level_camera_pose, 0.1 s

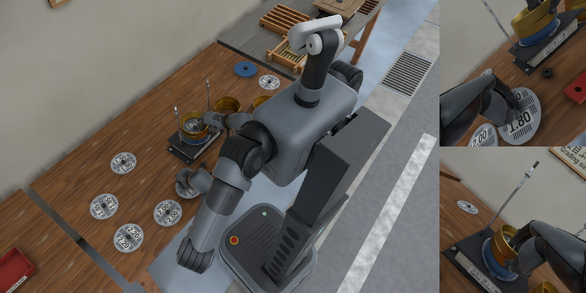R -59 1141 899, -31 93 19, -82 -36 44, 22, tips 17 27 123, 25 66 124, 6 66 125, -14 66 121. L -124 1231 675, 1 100 1, 70 0 -72, 9, tips 16 -34 123, 24 -58 125, 6 -61 125, -13 -53 121. Base. Camera 1274, 0 82 58, 100 0 0
R485785475469593519418464544022t500500500i500500500m500500500r500500500 L469808419501600501570500428009t500500500i500500500m500500500r500500500 B500500500

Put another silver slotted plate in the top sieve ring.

R485785475469593519418464544023i500501500 L469808419501600501570500428000t504480493i499510496m500507497
